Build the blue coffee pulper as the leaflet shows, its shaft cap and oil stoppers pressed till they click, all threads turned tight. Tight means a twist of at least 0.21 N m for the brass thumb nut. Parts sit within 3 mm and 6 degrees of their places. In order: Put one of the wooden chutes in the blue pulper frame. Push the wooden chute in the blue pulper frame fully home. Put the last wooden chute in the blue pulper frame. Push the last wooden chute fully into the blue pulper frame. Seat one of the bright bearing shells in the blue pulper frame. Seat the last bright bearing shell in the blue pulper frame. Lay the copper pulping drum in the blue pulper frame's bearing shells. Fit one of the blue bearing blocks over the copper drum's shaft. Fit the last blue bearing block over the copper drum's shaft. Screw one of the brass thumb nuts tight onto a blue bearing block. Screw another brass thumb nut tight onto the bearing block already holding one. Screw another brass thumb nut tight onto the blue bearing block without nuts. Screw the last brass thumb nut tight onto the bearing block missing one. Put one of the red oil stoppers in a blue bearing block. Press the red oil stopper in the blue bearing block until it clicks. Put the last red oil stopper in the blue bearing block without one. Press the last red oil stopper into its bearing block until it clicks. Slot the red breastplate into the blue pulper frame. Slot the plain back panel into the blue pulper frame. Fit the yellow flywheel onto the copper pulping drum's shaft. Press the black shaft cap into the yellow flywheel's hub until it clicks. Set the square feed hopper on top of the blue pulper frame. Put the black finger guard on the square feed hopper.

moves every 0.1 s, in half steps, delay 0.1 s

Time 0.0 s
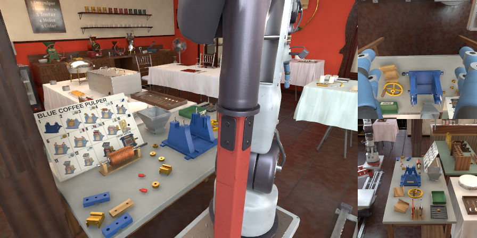C522 R585546440500600500428500430126t518426647i518574647m482574647r482426647e540461361

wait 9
R499502502500502500500
R500508510500514500500t500504500i500496500m500496500r500504500
R499516520501532498500t500505500i500495500m500495500r500505500
R496528533501552498500
R495536542503568500500t500503501i500495502m500495502r500505502
R495542550503578500500t500512503i500481504m500481504r500519504
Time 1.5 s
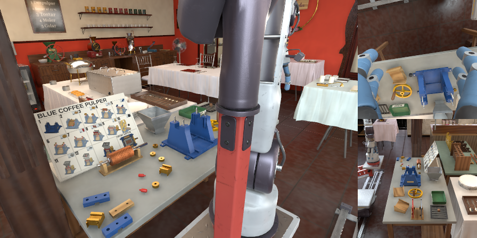C522 R585549444501600501416501446122t518431647i518569647m482569647r482431647e541461364

R494542552504582498500t500501500i500500499m500500499r500500499
R494544555506584499500t500505501i500491501m500491501r500509501
R493544553506584499500t500494498i500510497m500510497r500490497
R496544553504584501500
R494544552504584501500
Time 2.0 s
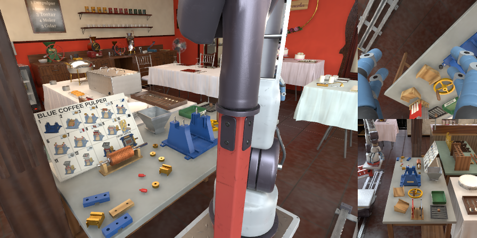C522 R584560457502600503401502513108t518436648i518560649m482560649r482440649e546463375

R496544553506584502500
R493544553507584501500
R493544553507584501500
R494544552506584502500
R494544555507584503500
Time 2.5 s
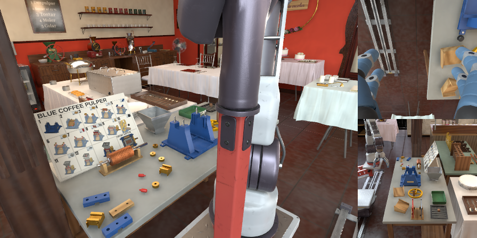C522 R582571471504600505435499576120t518432647i518568647m482568647r482432647e549467388

R494544555507584503500
R493544553507584503500
R494544552507584503500
R494544552507584503500
R496544553507584503500
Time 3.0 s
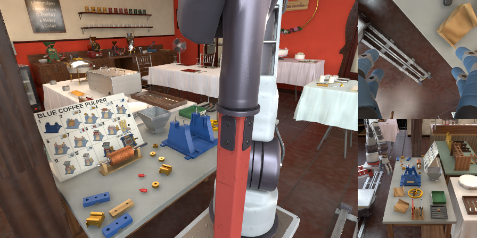C522 R580582484505600507502493600120t518432647i518568647m482568647r482432647e552472402

R494544555509584505500
R494544555509584505500
R496544553509584505500
R494544552509582505500
R493544553511582506500
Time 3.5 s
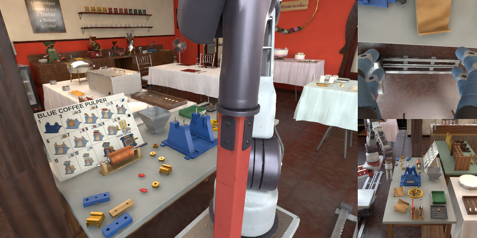C522 R579593498507599508568489572120t518432647i518568647m482568647r482432647e554480415

R493544553511584506500
R496544553511584506500
R496544553511584506500
R493544553512582507500
R493544553512582507500
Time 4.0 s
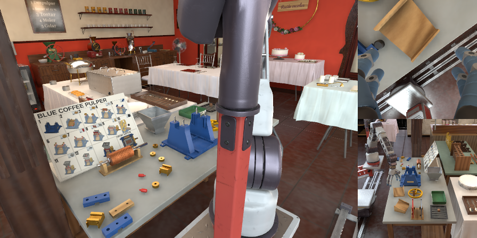C522 R578604511509599511599490508120t518432647i518568647m482568647r482432647e554490428

R495540550512578507500
R496538546509572508500
R495530535508556506500
R496522525506540505500
R499510514504522501500
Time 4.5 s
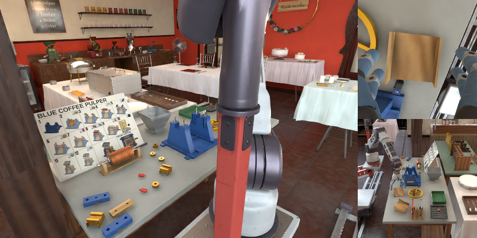C522 R576614523510599513585498447120t518432647i518568647m482568647r482432647e554500438

hold
hold
hold
R504510501
R507520503500498500500
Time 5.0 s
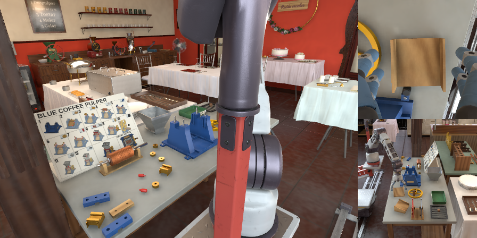C522 R576615525511598514579500439120t518432647i518568647m482568647r482432647e554502439

R509530505
R506532505
R505536507
R505534507
R503532505
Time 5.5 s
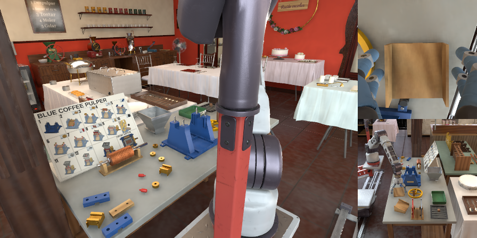C522 R578623526511598514580500439120t518432647i518568647m482568647r482432647e555506442

R503526503
R502516501
hold
hold
hold
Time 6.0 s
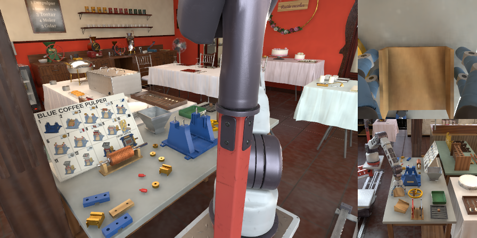C522 R578627527511598514580500439120t518432647i518568647m482568647r482432647e556509444

Rt500502500i500499500m500499500r500501500
Rt500506500i500495500m500495500r500505500
Rt500509500i500492500m500492500r500508500
Rt500509500i500490500m500490500r500510500
Rt500502500i500494501m500494501r500506501
Rt500509501i500483502m500484502r500516502
Rt500517502i500472502m500473502r500528502
Rt500519502i500471502m500472502r500529502
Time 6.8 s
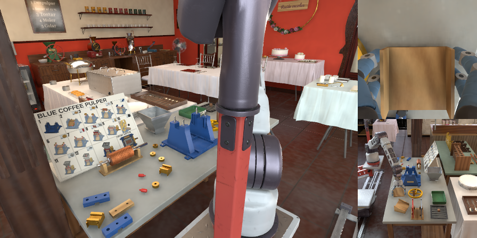C522 R578627527511598514580500439104t518440647i518560647m482559647r482440647e556509444

Ri500472501m500473501r500529501
R500488500
R500466500
R500432500500496500500
R500400500499488502500
R500378500499478502500
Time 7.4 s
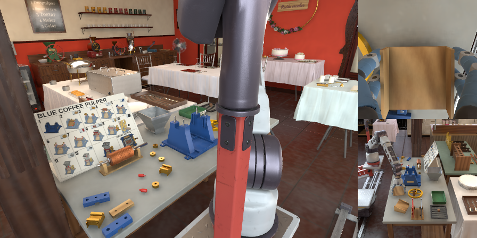C522 R578621527511598514580500440102t518441648i518559648m482559648r482440647e556506442

R502370501499470502500
R488370506499466502500
R469376513497462503500
R437400524496460502500
R408436534499460502500
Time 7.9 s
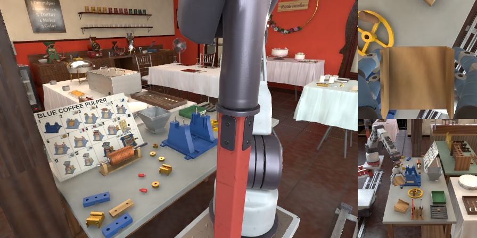C522 R575590528506599515593500462102t518441648i518559648m482559648r482440647e554494432

R383470540499462502500
R375488543499466502500
R374498545499468502500
R374498545502468501500
R374500542502466501500
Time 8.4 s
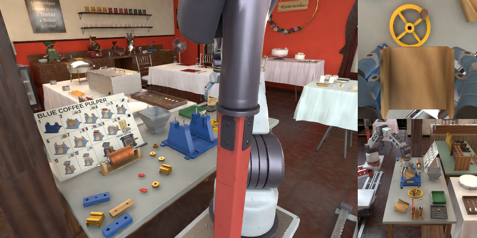C522 R548581537500599515600501493102t518441648i518559648m482559648r482440647e542497436

R372500538503466503500
R371500527502466504500
R369498513503464503500
R374500488503462503500
R382500459504462501500
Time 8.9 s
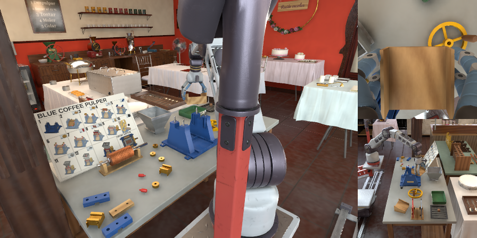C522 R515581545494599516597502523102t518441648i518559648m482559648r482440647e529504442

R394504430504464501500
R405518413504462501500
R429550419503462503500
R456586444503462503500
R478612470504466501500
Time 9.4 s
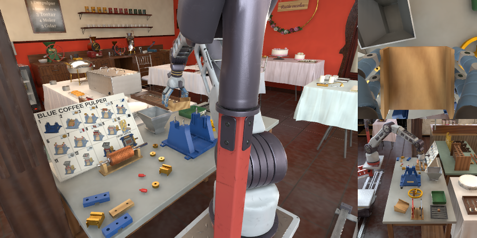C522 R490585529488598517584501554102t518441648i518559648m482559648r482440647e519494431

R493618487504472501500
R498600496503480503500
R502578501
R502544501
R501520498
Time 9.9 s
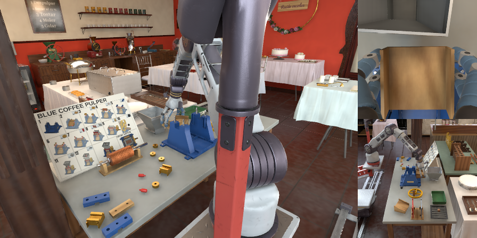C522 R487611525483597517571500571102t518441648i518559648m482559648r482440647e517500437

R501504498
hold
hold
R501500498
R504504495
R507506495
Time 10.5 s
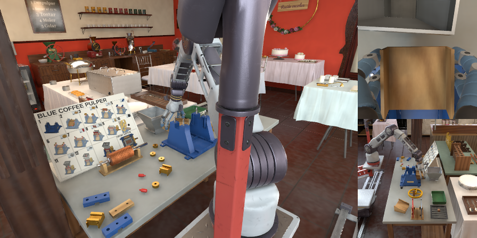C522 R487614525483597517571500570102t518441648i518559648m482559648r482440647e517501438

R508508493
R508506493
R508506493500498497500
R508506493
R505508494
